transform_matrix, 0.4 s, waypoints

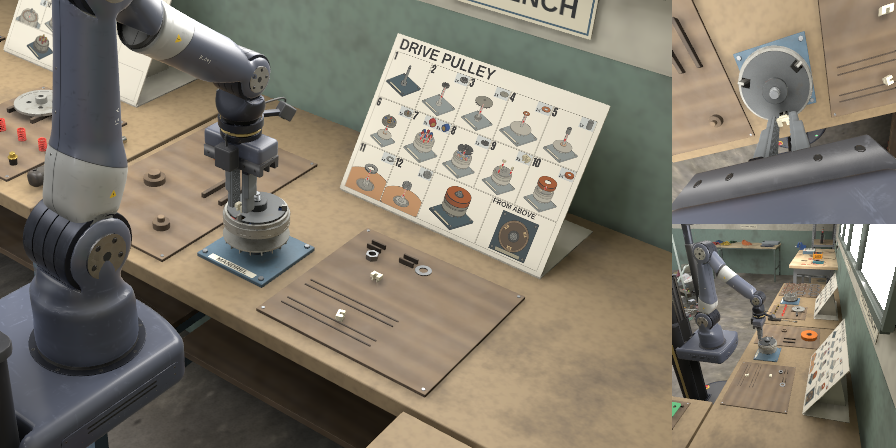R 374 -13 116, 0 0 -100, 5 -100 0, 17. Base. Camera -681 -969 1000, 68 49 -54, 61 -79 5
matrix: 0.999 0.048 0.000 0.374 0.048 -0.999 -0.003 -0.013 0.000 0.003 -1.000 0.116; gripper: 0.017
base: 0.000 0.000 0.000

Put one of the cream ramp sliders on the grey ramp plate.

matrix: 0.998 0.057 0.000 0.374 0.057 -0.998 -0.002 -0.013 0.000 0.002 -1.000 0.114; gripper: 0.011
